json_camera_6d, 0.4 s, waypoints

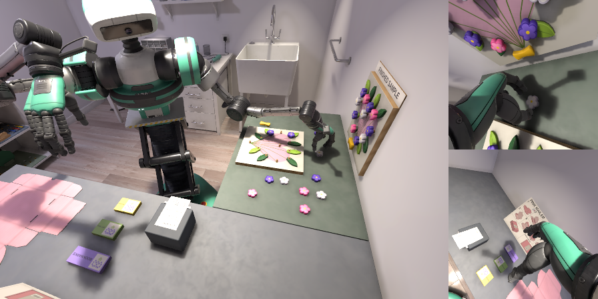R -360 -37 506, 7 76 65, 19 63 -75, 96, tips 15 -12 123, 21 106 124, 4 106 125, -13 107 122, -28 104 102. L 432 -12 931, 4 76 65, -96 20 -18, 42, tips 15 -18 124, 24 -75 125, 6 -76 125, -10 -40 66, -22 -39 60. Base. Camera 667, -7 -76 -65
{"right": {"position": [-0.360, -0.037, 0.506], "rotation": [0.979, -0.174, 0.102, 0.190, 0.630, -0.753], "gripper": 0.096, "thumb": [0.015, -0.012, 0.123], "index": [0.021, 0.106, 0.124], "middle": [0.004, 0.106, 0.125], "ring": [-0.013, 0.107, 0.122], "little": [-0.028, 0.104, 0.102]}, "left": {"position": [0.432, -0.012, 0.931], "rotation": [0.270, 0.616, -0.740, -0.962, 0.203, -0.181], "gripper": 0.042, "thumb": [0.015, -0.018, 0.124], "index": [0.024, -0.075, 0.125], "middle": [0.006, -0.076, 0.125], "ring": [-0.010, -0.040, 0.066], "little": [-0.022, -0.039, 0.060]}, "base": [0.000, 0.000, 0.000]}

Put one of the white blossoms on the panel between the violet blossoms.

{"right": {"position": [-0.360, -0.037, 0.506], "rotation": [0.979, -0.174, 0.102, 0.190, 0.630, -0.752], "gripper": 0.096, "thumb": [0.015, -0.012, 0.123], "index": [0.021, 0.106, 0.124], "middle": [0.004, 0.106, 0.125], "ring": [-0.013, 0.107, 0.122], "little": [-0.028, 0.104, 0.102]}, "left": {"position": [0.435, -0.001, 0.935], "rotation": [0.259, 0.612, -0.747, -0.965, 0.204, -0.168], "gripper": 0.042, "thumb": [0.015, -0.018, 0.124], "index": [0.024, -0.076, 0.125], "middle": [0.006, -0.076, 0.125], "ring": [-0.010, -0.040, 0.066], "little": [-0.021, -0.039, 0.060]}, "base": [0.000, 0.000, 0.000]}
